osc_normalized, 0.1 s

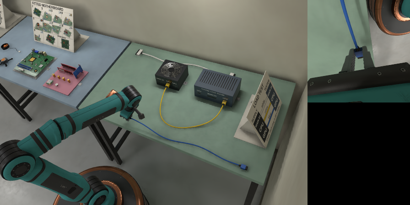R 440 115 54, -12 28 -95, -92 -39 0, 20. Base. Camera 200 -759 1227, 27 57 -78, 80 -58 -15

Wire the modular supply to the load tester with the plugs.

[0.081, 0.026, 0.072, -0.001, 0.000, -0.142, 0.99, 0.000, 0.000, 0.000]
